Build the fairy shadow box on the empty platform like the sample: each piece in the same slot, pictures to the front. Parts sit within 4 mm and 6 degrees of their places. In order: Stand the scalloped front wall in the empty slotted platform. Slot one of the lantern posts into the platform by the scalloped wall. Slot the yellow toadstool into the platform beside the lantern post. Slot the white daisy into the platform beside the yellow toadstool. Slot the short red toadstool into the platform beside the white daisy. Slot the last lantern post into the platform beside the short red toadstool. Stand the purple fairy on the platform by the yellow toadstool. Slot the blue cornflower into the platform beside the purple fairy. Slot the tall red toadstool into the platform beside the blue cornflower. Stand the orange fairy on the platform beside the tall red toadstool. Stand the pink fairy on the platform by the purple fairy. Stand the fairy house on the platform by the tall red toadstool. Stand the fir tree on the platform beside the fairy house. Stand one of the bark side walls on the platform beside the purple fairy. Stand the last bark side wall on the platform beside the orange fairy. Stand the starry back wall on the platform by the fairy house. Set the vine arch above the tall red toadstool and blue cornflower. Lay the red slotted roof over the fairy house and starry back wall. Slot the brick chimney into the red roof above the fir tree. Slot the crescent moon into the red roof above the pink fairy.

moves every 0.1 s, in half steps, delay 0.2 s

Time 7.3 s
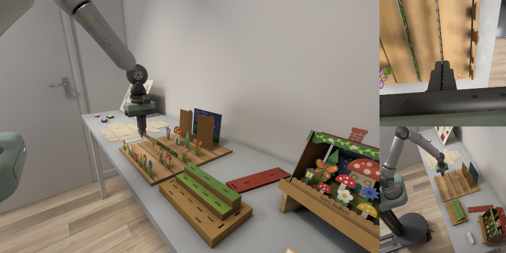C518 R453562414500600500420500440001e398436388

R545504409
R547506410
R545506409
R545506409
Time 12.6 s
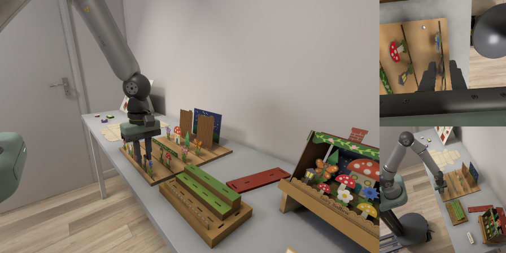C518 R463572375500600500420500440022e416436374

hold
hold
hold
R500496500
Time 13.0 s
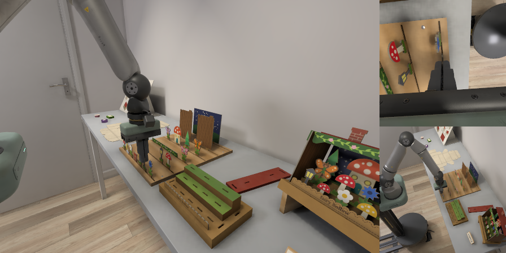C518 R463572375500600500420500440001e416436374

R500480500
R500460500
R503436499
R509420490
R527432469
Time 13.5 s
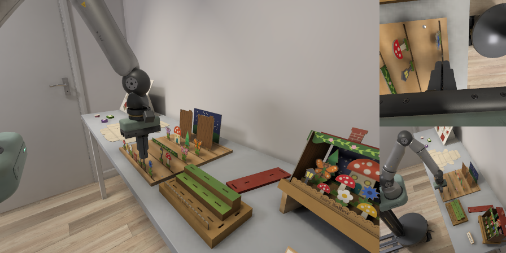C518 R463566375500600500420500440001e410431372

R548454448
R563482434
R565502428
R567514427
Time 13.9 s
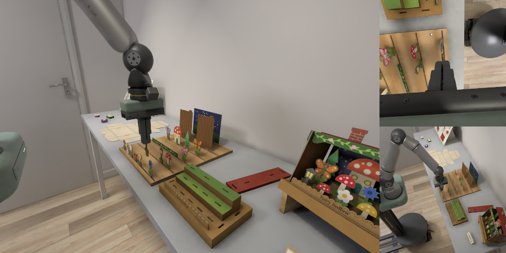C518 R471553367500600500420500440001e410429366

R566516429
R564516430
R565514428
R566516429
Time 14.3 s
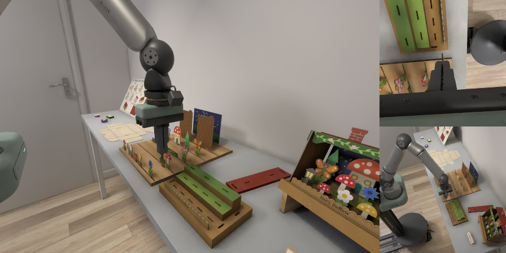C518 R485555351500600500420500440001e423435361

R566516429
R564516430
R561516433
R551518445
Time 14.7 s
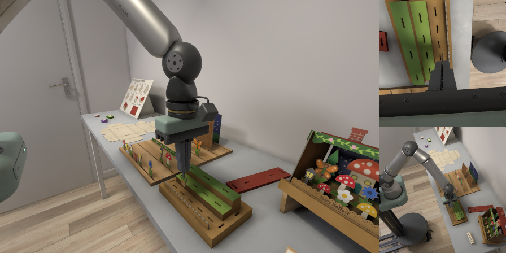C518 R500559334500600500420500440001e435443354

R539520456
R523524474
R509524490
R503514499
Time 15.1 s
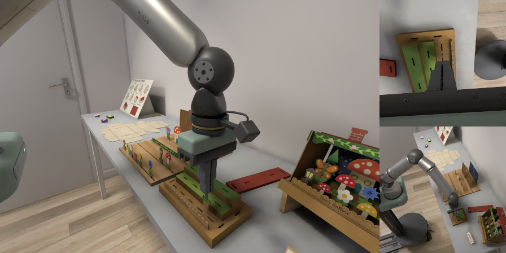C518 R510563323500600500420500440001e443451349

hold
hold
R499500502
hold
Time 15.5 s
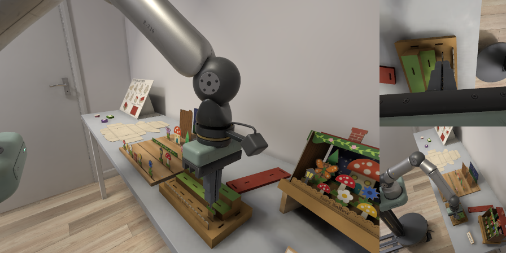C518 R511566322500600500420500440001e444452349

hold
R500504500
R500508500
R500512500
R500514500
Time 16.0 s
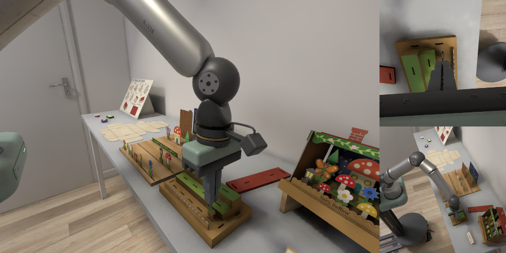C518 R511567322500600500420500440001e445452349

R500514500
R500516500
R500514500
R500510500
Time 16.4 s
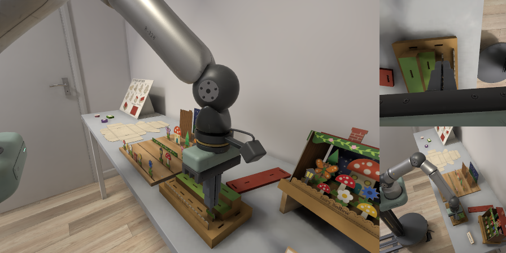C518 R511569323500600500420500440001e446454349

hold
R500502500
hold
hold
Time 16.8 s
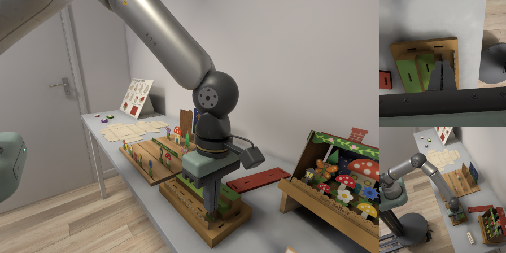C518 R511571323500600500420500440001e446454348

R500500500500500500512
hold
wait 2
R500486500
R500462500
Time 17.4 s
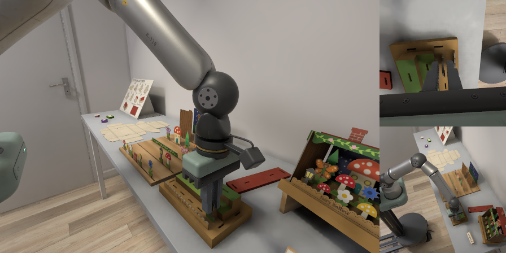C518 R511571323500600500420500440013e446454348

R487446515
R465444539
R447460561500498500509
R435486572e449460543
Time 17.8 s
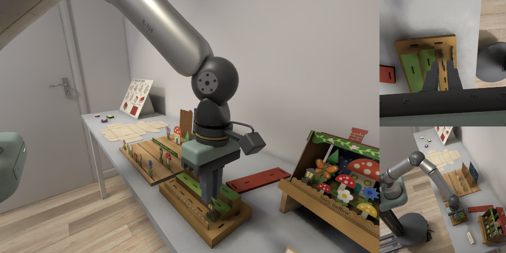C518 R509563325500600500420500440013e440447351

R432502577
R429504580
R429504578
R429506578
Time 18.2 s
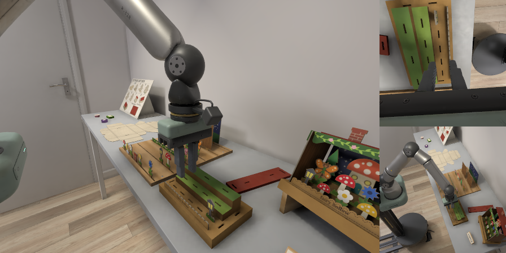C518 R494560341500600500421500439022e428438360

R429506580
R429504580
R429504578
R429506578
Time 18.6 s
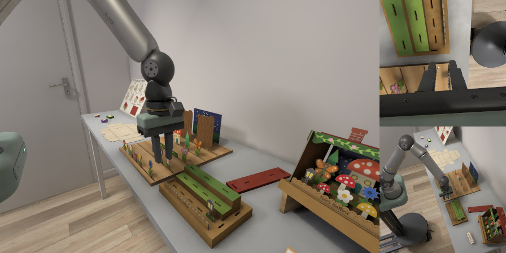C518 R478561359500600500421500439022e417433367

R431508579
R432512577
R445526560
R470548535
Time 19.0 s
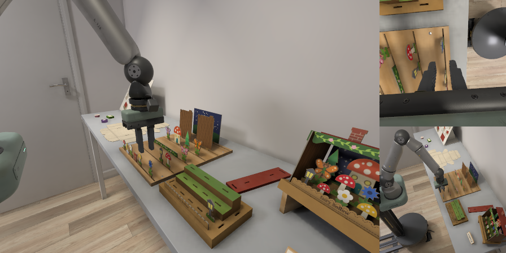C518 R462562377500600500421500439022e407431374

R489556513
R497544503
R500526500
hold
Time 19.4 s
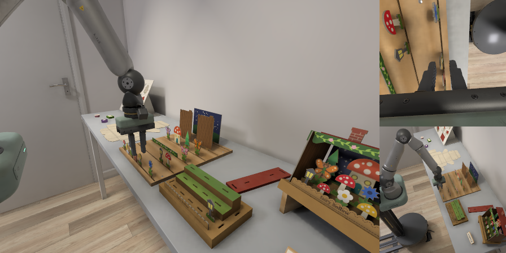C518 R456572384500600500421500439022e411436379

hold
hold
hold
R500500500500500500478
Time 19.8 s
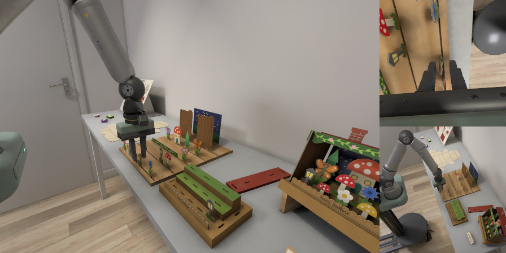C518 R456574384500600500421500439022e412437379

hold
hold
hold
R501488498
R501468498
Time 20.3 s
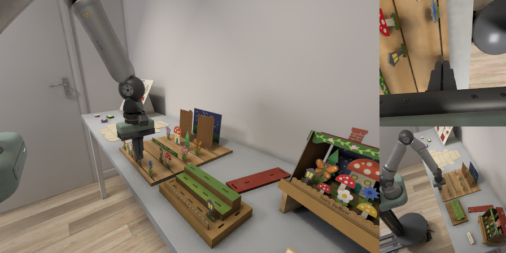C518 R456574384500600500421500439001e412437379

R507444490
R522426477
R540430458
R557452438
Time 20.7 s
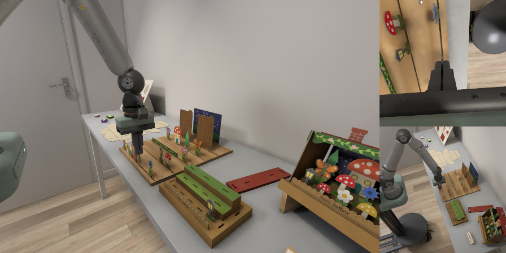C518 R458565382500600500421500439001e406431374

R567478427
R571496422
R571508422
R571516422
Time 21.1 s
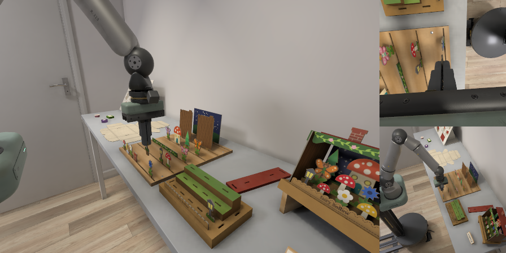C518 R471556368500600500421500439001e412430367

R571518422
R573516422
R570516424
R570516424e556540474
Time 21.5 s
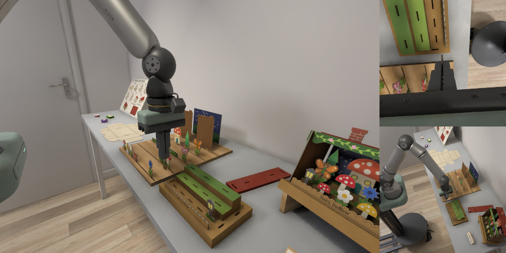C518 R487559350500600500421500439001e426437361

R564516430
R554520442501502498500
R538524460
R519526479
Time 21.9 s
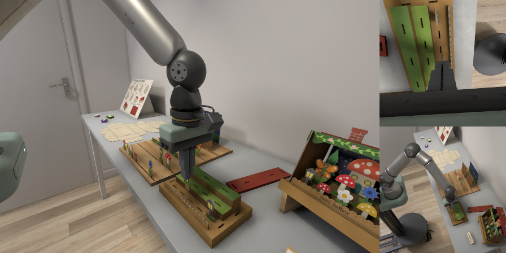C518 R501563334500600500421500439001e438446355

R506522494
hold
hold
hold
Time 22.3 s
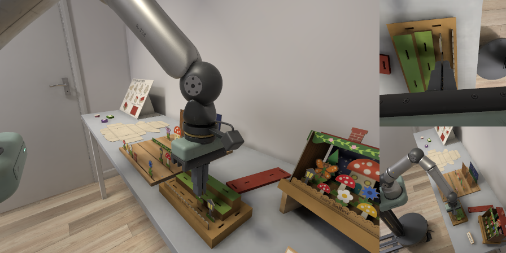C518 R505568330500600500420500440001e441450353

hold
R500504500
R501506498
R501510498
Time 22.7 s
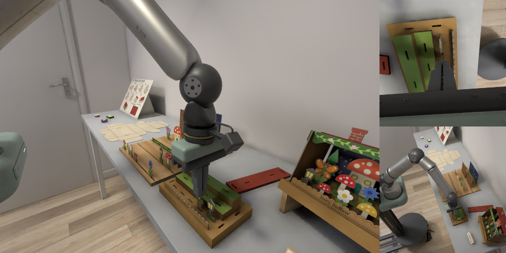C518 R505568330500600500420501440001e441450353

R500514500
R499516502
R500516500
R500514500
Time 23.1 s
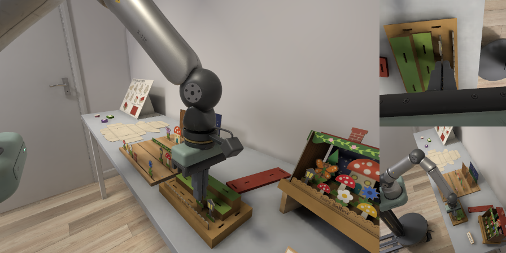C518 R505571329500600500420501440001e443451353

R500510500
hold
R500502500
hold
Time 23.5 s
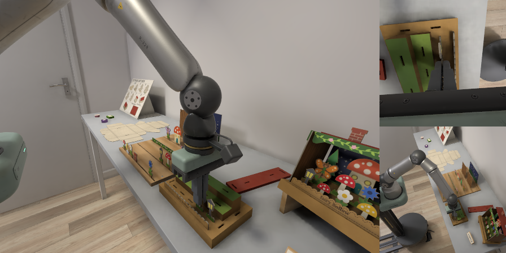C518 R505573329500600500420500440001e444452353

hold
R500500500500500500512
hold
hold
hold
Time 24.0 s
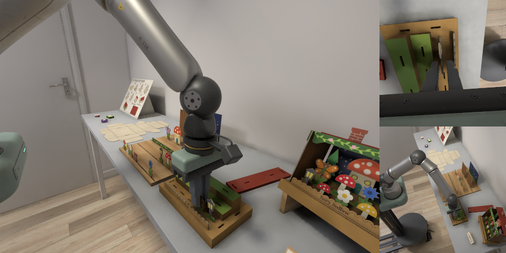C518 R505573330500600500420500440013e444452353

R500496500
R497476503
R491456510
R468460536
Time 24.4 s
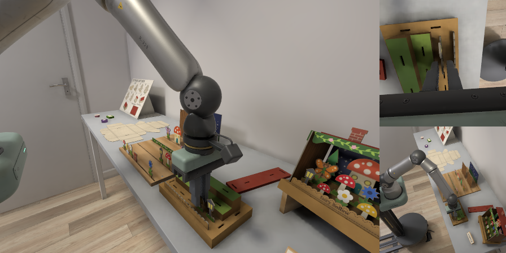C518 R505571330500600500420500440013e443451353

R444474566500500500509
R433484580
R431490579
R431492579
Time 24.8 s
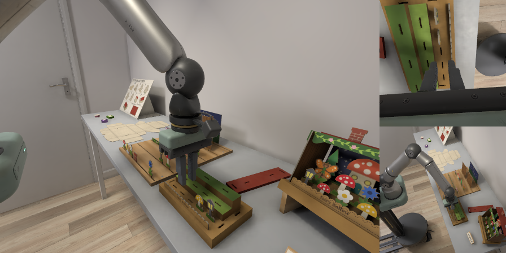C518 R494564342501600500420501440022e432442359

R431492581
R431492581
R431494579
R431494579
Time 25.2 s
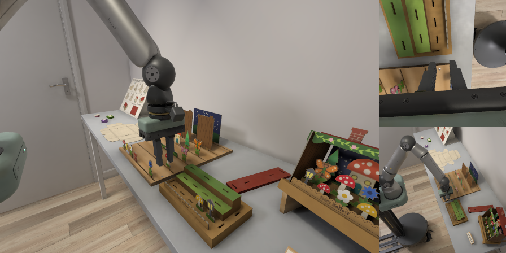C518 R479563360501600500420501440022e420435367

R429492580
R429492580
R431492579
R433492580
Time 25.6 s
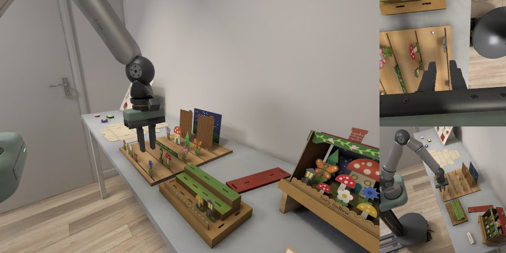C518 R463561378501600500420501440022e407431373

R431496579499500502500
R435508574
R444526564
R467548538
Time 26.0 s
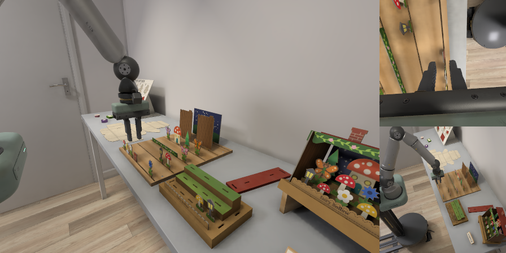C518 R448561395500600500420500440022e396430379

R488560513
R500552500
R502536501
R502518501
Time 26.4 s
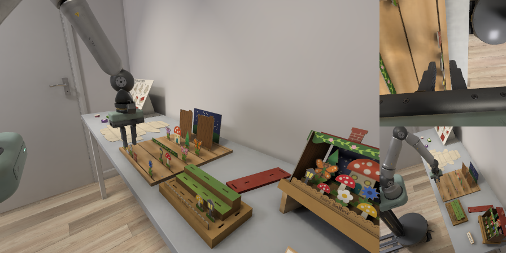C518 R443572400500600500420500440022e400435386

hold
hold
hold
R500500500500500500478
hold
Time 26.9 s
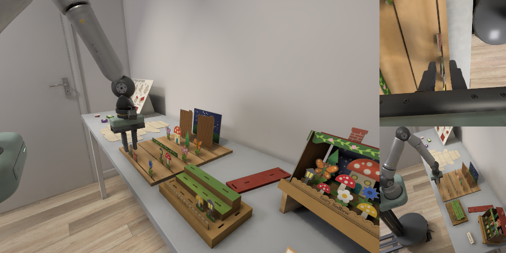C518 R444574400500600500420500440022e401437387

hold
hold
R500496500
R500476500
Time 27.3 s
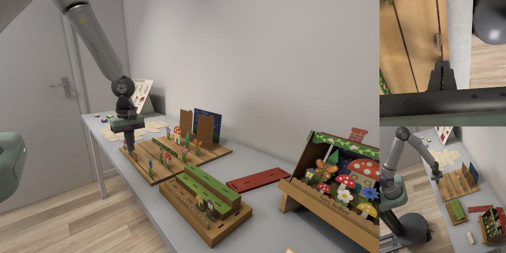C518 R444574400500600500420500440001e401437387

R504454495
R517434480
R533426462e475464459
R552440443
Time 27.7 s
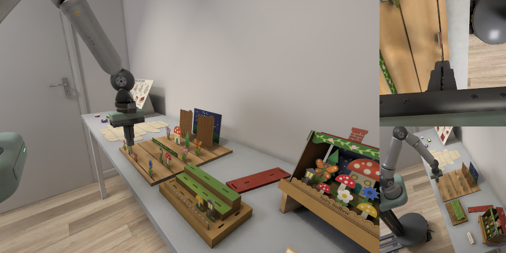C518 R445565398500600500420500440001e397431382

R564466430
R571486420
R571498420
R572506418
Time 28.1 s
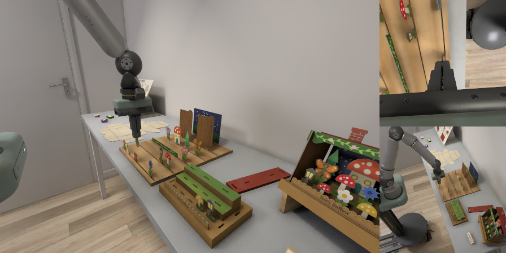C518 R459556383500600500420500440001e401428374

R574508418
R574506418
R571506420
R571508420
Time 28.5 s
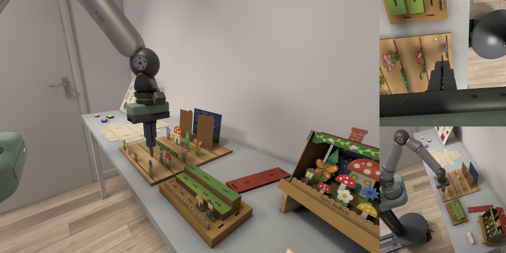C518 R475557365500600500420500440001e414432369

R572508418
R572508418
R568510423
R555524438
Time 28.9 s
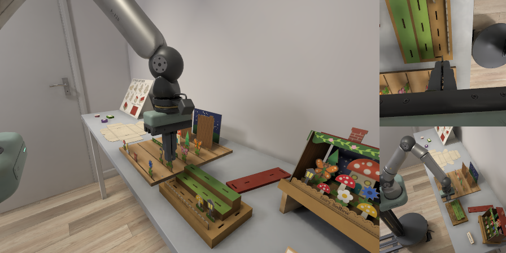C518 R491559347500600500420500440001e427438362

R542538454
R522538476
R507532492
R500518500
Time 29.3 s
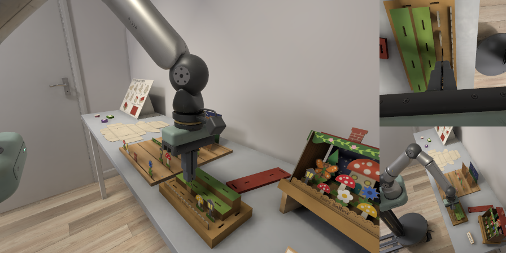C518 R500566336499600500420500440001e437446357

hold
hold
hold
R500502500
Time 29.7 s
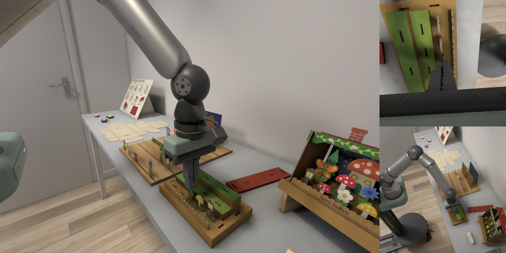C518 R500568336500600500420500440001e438447357

R500506500
R500512500
R500514500
R500514500
R500516500
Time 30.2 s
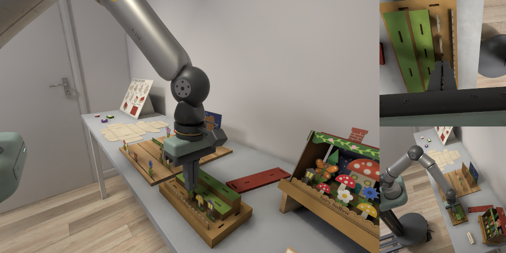C518 R500570336500600500420500440001e439448357

R500514500
R500510500
hold
hold
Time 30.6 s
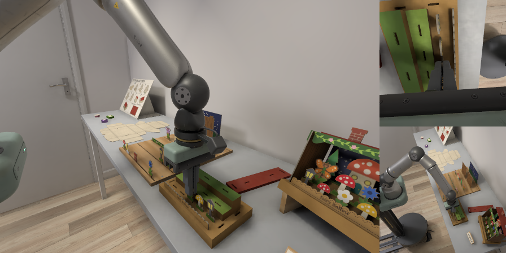C518 R500573336500600500420500440001e440450357

R500500500
hold
R500500500500500500511
hold
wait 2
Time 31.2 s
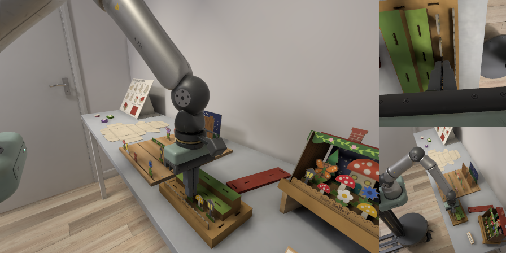C518 R500573336500600500420500440013e441450357

R500496500
R500474500
R496452505
R474450530
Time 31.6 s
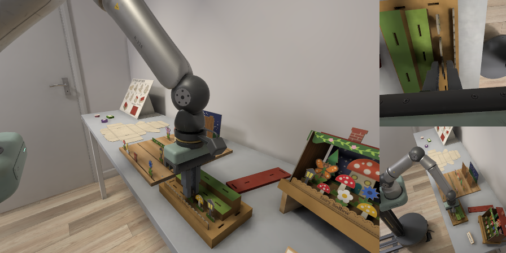C518 R500571336500600500420500440012e439448357

R453462556500500500509
R440480571e446466540
R434494576e449472541
R431500579e449474536
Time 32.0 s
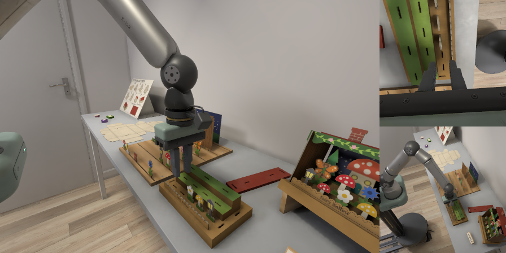C518 R491562347500600500420500440021e429440363

R431502579e449478534
R431502581
R431500581
R431500579
